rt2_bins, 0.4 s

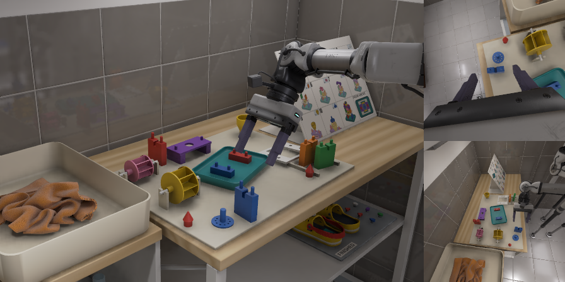R 557 348 154, 7 55 -83, 99 -13 0, 78. Base. Camera 27 1183 590, 57 -73 -38, -78 -62 2

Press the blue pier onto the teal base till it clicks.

0 127 135 103 135 129 116 74 128 128 128
